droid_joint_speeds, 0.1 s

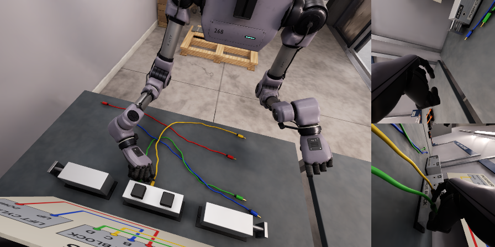R joints 14 11 88 63 -57 -103, 610 -213 50, 71 10 -70, 13 95 27, 13, tips 14 26 109, 22 64 110, 5 44 66, -12 42 58, -28 39 53. L joints -7 3 127 -25 -70 -16, 433 384 163, 16 59 -79, -99 8 -14, 11, tips 16 -28 109, 23 -65 109, 5 -43 74, -11 -40 66, -27 -38 60. Torso joints 531. Base. Camera 780 -50 700, -60 -8 -79, -24 97 9

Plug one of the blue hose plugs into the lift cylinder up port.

[-0.01, 0.01, 0.06, -0.03, -0.02, 0.06, 0.87, 0.000, 0.000, 0.000, 0.000, 0.000, 0.000, 0.000, 0.000, 0.000, 0.001, -0.007, 0.020, 0.002, 0.001, 0.027, 0.00, 0.00, 0.00, 0.00, 0.00, 0.00, 0.88, 0.000, 0.000, 0.000, 0.000, 0.000, 0.000, 0.000, 0.000, 0.000, 0.000, 0.000, 0.000, 0.000, 0.000, 0.000, 0.000, 0.000, 0.000, 0.00]
